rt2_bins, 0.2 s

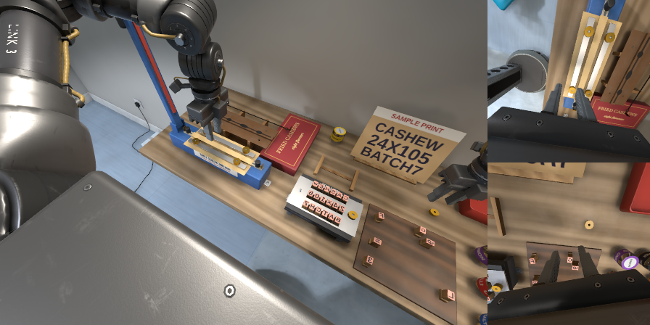R 621 -306 113, 0 0 -100, 32 -95 0, 36. L 430 330 209, 0 0 -100, 100 -1 0, 27. Base. Camera 114 38 621, 52 31 -80, 51 -86 0

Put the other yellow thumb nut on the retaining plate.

0 145 106 120 129 129 204 172 128 128 128 128 128 128 192 128 128 128
